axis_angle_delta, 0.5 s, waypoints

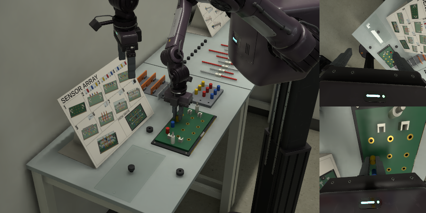R 236 -299 892, 0 0 -100, -71 71 0, 15. L 512 -12 1336, 0 0 -100, 0 -100 0, 110. Base. Camera 764 1111 1967, -25 -79 -56, -95 30 0

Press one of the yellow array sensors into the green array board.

right position: 0.0 0.0 -0.8; rotation: -0.85 0.48 0.20 0.1; gripper: 0.0
left position: 0.0 0.0 0.0
base: 0.0 0.0 0.0
